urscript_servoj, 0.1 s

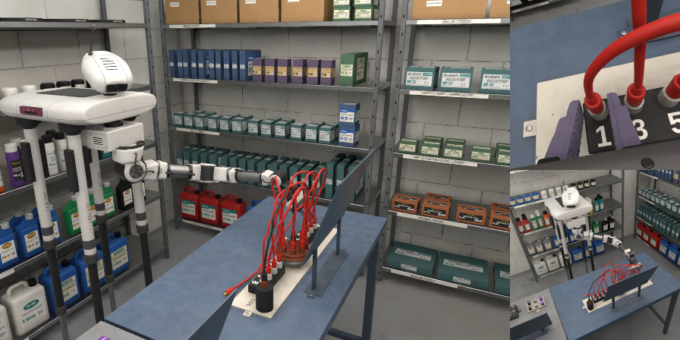R joints -67 75 79 74 -69 -50 -5, 927 318 79, 72 0 -69, 0 -100 0, 27. Torso joints 678. Base. Camera 1473 -1233 835, -44 84 -31, 89 46 -1
servoj([-1.1761, 1.3014, 1.3799, 1.2837, -1.1991, -0.8691, -0.0820])
rq_move(192)
set_torso([0.678])
set_base([0.000, 0.000, 0.0000])

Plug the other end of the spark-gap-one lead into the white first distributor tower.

servoj([-1.1823, 1.3023, 1.3796, 1.2934, -1.1987, -0.8754, -0.0857])
set_base([0.000, 0.000, -0.0001])
